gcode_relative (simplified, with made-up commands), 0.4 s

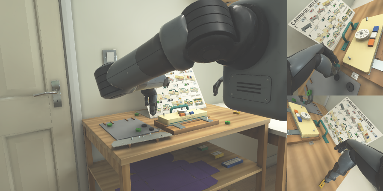R 616 -435 122, 0 0 -100, 85 53 0, 96, tips 16 -9 123, 29 103 124, 6 103 125, -18 103 121. L 665 12 80, 0 0 -100, -83 56 0, 10, tips 17 -30 124, 25 -58 124, 6 -56 125, -13 -42 58. Base. Camera -252 546 356, 87 -46 -18, -47 -88 -4

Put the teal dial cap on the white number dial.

T1 G91 G1 X0.0 Y0.0 Z0.0 A0.0 B0.0 C0.0 S95.0
T2 G91 G1 X-20.8 Y-82.1 Z34.3 A0.5 B-0.5 C-7.7 S0.0
